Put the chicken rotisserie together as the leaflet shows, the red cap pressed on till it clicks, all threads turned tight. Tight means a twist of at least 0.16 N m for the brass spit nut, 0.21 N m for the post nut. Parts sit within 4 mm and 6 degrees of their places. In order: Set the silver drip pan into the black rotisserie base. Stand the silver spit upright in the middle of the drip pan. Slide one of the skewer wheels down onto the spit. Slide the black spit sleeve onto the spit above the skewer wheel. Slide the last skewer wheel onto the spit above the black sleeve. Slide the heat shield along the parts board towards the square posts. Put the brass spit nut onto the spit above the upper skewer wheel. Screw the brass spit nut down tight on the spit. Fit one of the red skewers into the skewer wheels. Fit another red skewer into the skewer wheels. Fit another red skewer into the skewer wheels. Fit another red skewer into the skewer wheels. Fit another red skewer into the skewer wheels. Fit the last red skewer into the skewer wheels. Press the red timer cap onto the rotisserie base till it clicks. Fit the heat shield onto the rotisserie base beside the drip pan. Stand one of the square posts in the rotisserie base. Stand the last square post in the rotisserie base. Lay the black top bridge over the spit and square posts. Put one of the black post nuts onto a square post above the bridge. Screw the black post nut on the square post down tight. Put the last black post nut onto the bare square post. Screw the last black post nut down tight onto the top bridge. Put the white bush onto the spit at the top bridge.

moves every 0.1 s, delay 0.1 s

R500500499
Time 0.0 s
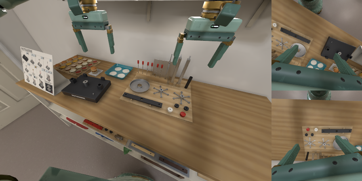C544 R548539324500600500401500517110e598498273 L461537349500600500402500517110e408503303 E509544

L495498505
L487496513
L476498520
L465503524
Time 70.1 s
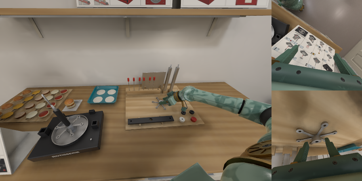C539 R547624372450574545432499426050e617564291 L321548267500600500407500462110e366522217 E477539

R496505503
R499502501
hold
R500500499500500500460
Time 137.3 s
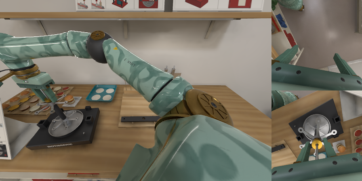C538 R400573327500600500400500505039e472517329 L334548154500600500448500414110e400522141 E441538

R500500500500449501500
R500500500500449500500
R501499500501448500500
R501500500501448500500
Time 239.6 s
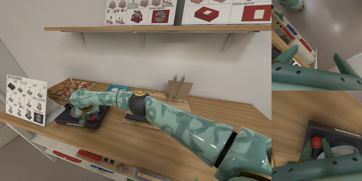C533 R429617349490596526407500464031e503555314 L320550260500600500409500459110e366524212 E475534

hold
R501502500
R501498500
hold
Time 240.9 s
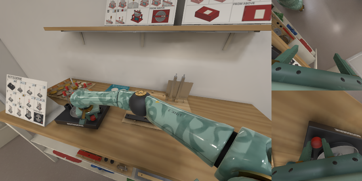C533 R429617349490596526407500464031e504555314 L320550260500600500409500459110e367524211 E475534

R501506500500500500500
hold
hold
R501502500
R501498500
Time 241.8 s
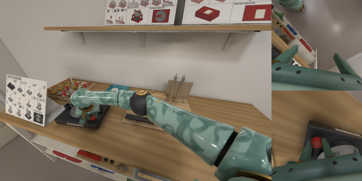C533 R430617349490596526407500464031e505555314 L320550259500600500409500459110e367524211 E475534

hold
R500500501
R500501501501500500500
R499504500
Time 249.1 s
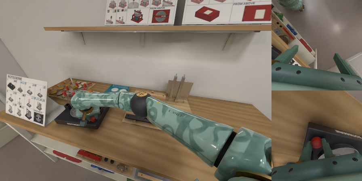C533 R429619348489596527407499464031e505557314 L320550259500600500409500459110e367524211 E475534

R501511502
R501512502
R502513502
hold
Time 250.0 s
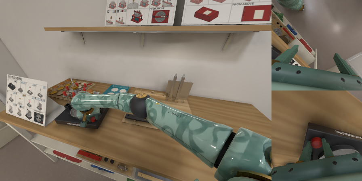C533 R429620349489595527407499464031e504558314 L320550260500600500409500459110e366524212 E475534

R502499502
R502498503
hold
hold
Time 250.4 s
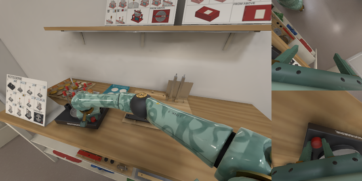C533 R429620348489596526407499464031e505557314 L320550259500600500409500459110e367524211 E475534

hold
R501498502501501500521
hold
R501499501500500500500
Re500496501
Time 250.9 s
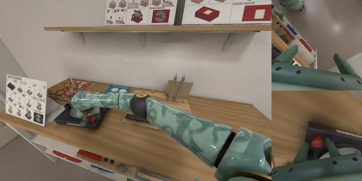C533 R429620349489596527407500464052e505557314 L320550259500600500409500459110e367524211 E475534

R500497498
R502488496
R504480494
R511478495499499500500
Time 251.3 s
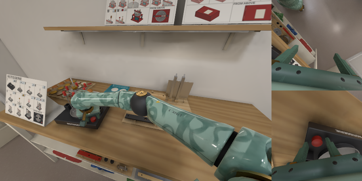C533 R430618348489596527407499464052e506555315 L320550259500600500409500459110e367524211 E475534

R519480497498496499500
R532485501497492498500
R544489504495488497500
R552492505493485496500
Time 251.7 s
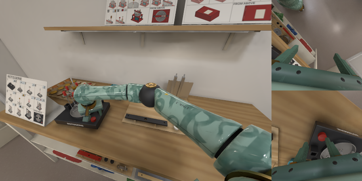C533 R438609347489596525409500459052e516551322 L320550259500600500409500459110e367524211 E475534

R555493504493484496500
R555495504493483495500
R555496504493483494500
R556497505493484494500
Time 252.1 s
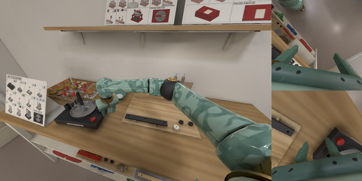C533 R460606349489599513421500439052e538550330 L320550259500600500409500459110e367524211 E475534

R556497505494484494500
R552496505495485494500
R545495505496487494500
R533495505497491496500
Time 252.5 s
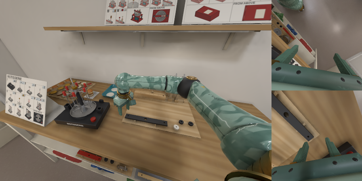C533 R483605351495600504437500422052e556549331 L320550259500600500409500459110e367524211 E475534

R522497504498495497500
R512498502
hold
hold
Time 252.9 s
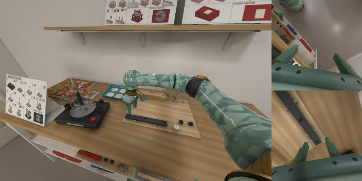C533 R493603352499600501444500417052e563548331 L320550259500600500409500459110e367524211 E475534

hold
hold
B500500501
B501496509
B502488525
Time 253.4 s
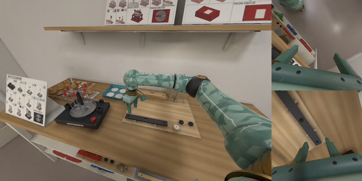C533 R493603353500600501444500417052e563548331 L320550259500600500409500459110e367524211 E475534

R501500500 B503480542
B504475556
B505471564
B505469566
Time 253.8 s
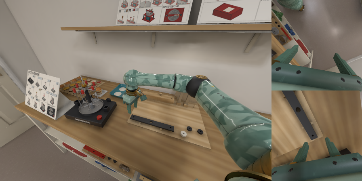C533 R493603353500600501444500417052e564548329 L320550259500600500409500459110e365524214 E475534

B505471563
B504475555
B503481542
B502488525
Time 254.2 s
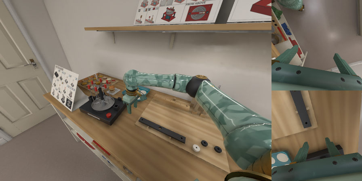C533 R493603352500600500444500417052e564548329 L320550259500600500409500459110e365524213 E475534

hold
hold
hold
hold
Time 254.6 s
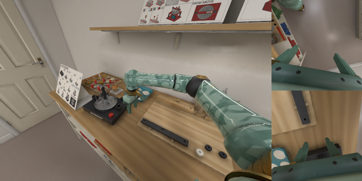C533 R493603352500600501444500417052e563548331 L320550259500600500409500459110e367524211 E475534

hold
R510497507
R520494514
R531491522
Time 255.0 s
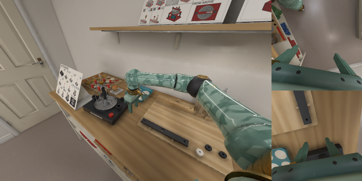C533 R496602355500600501444500417052e564548331 L320550259500600500409500459110e367524211 E475534

R540489527
R545488528
R546487528
R546487526
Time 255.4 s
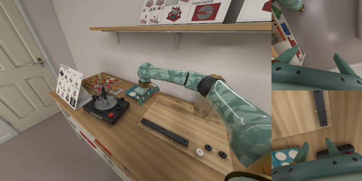C533 R513598366499600501444500417052e574546329 L320550259500600500409500459110e367524211 E475534

R546487525500500500478
R547487524
R548487522
R549487521
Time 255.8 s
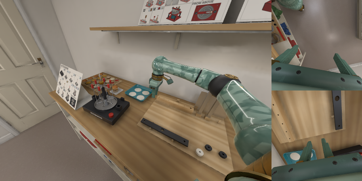C533 R533592377499600500444500417030e584544325 L320550259500600500409500459110e367524211 E475534

R549487519
R550487517
R551487515
R552488513
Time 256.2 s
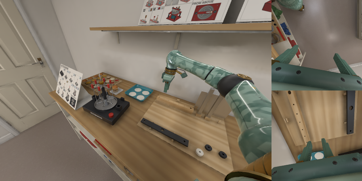C533 R555587385499600500444500417030e590543322 L320550259500600500409500459110e367524211 E475534

R553489511
R553489509
R553490506
R553491503
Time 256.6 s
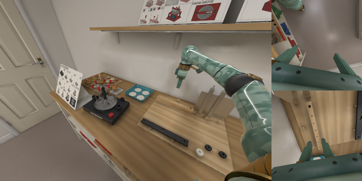C533 R577582389499600500444500417030e594541320 L320550259500600500409500459110e367524211 E475534

R554493499
R554495496
R554496493
R553498489
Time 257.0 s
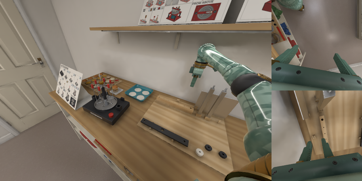C533 R601580388499600500444500417030e598540317 L320550259500600500409500459110e367524211 E475534

R552500485
R551503481
R549505478
R543507476
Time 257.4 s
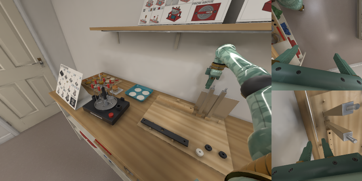C533 R623580381499600500444500417030e603540313 L320550259500600500409500459110e367524211 E475534

R537508477
R527507482
R517505487
R508502493
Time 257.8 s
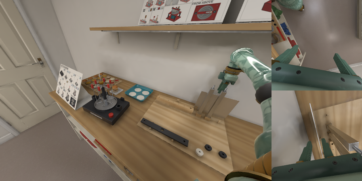C533 R637584373499600501444500417030e610541306 L320550259500600500409500459110e366524211 E475534

hold
hold
hold
hold
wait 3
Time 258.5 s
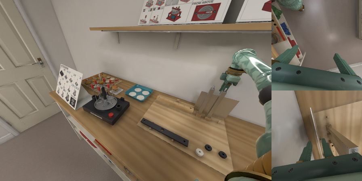C533 R638584371500600501444500417030e612541305 L320550259500600500409500459110e367524211 E475534

R499508499
R498517499
R498521499
R498521499
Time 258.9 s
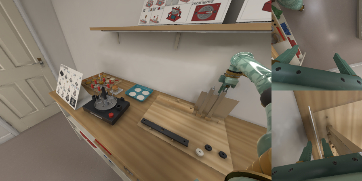C533 R638589371500600500444500417030e613543304 L320550259500600500409500459110e367524211 E475534

R499518499500500500500
R500513500
R500507500
hold
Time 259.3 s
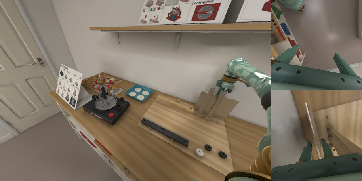C533 R637596371500600500444500417030e614545303 L320550259500600500409500459110e367524211 E475534

hold
R500499499500500500470
hold
hold
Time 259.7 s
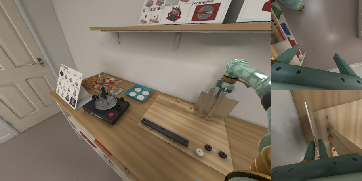C533 R637596371500600500444500417002e614545302 L320550259500600500409500459110e367524211 E475534

R500500500
hold
hold
R500491500
R500482499
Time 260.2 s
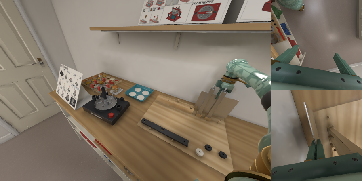C533 R637596371500600500444500417003e614545302 L320550259500600500409500459110e367524211 E475534

R499476499
R500473499
R500472499
R497474501
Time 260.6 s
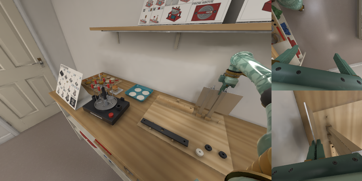C533 R637586371500600500444500417003e613543303 L320550259500600500409500459110e366524211 E475534

R487482509
R474490517e488494513
R461494520e488496512
R451495519500499500500e490498510
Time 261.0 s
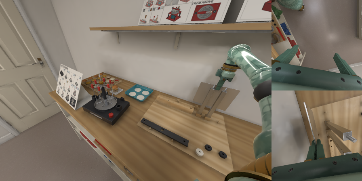C533 R630579376500600500444500417003e609540307 L320550259500600500409500459110e366524211 E475534

R447497515500495500500
R445498510500490500500
R444498506500487501500
R443499502500485501500
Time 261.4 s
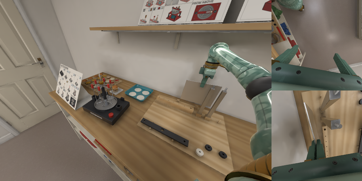C533 R607578382500600500453500412003e606540311 L320550259500600500409500459110e367524211 E475534

R443499498500485501500
R444498495500485500500
R444497493500485500500
R444497490500484501500
